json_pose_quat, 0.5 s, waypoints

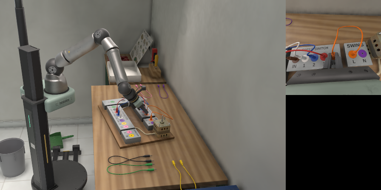R 274 -584 935, 55 -32 -77, -50 -87 0, 11. Base. Camera -995 -1537 1805, 71 55 -43, 63 -78 5
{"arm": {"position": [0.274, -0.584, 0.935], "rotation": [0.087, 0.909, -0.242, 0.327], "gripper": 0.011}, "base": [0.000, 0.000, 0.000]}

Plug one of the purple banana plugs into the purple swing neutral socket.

{"arm": {"position": [0.268, -0.582, 0.946], "gripper": 0.023}}
